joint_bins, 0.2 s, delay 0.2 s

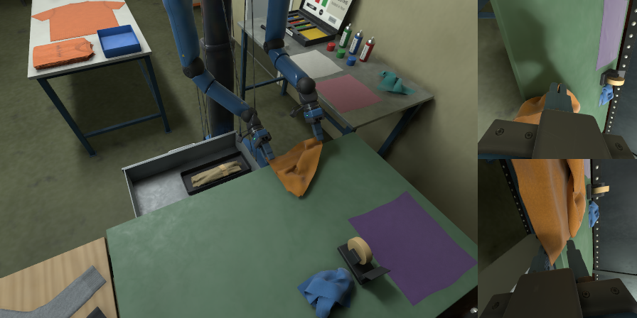R joints -41 -2 67 -86 -37 13, 510 -25 163, 93 0 -38, 38 0 93, 31. L joints -5 -7 100 -5 -47 82, 550 188 241, 72 0 -69, 67 -26 70, 2. Torso joints 800. Base. Camera 1063 -450 1007, -56 28 -78, 43 90 2

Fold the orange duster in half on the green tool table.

128 127 131 130 127 126 61 128 128 128 128 128 128 1 128 128 128 128
